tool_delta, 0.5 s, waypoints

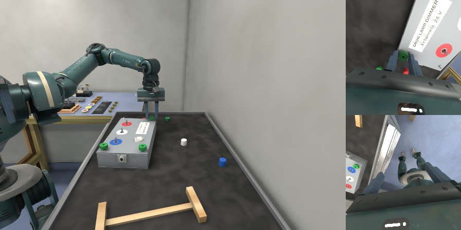R -386 156 313, 0 100 0, -71 0 -70, 110. L -83 293 725, 1 100 1, -99 1 -12, 29. Base. Camera 1457, 1 37 93, 100 -3 0

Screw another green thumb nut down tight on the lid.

R500500500 L500500500500500465483 B500500500
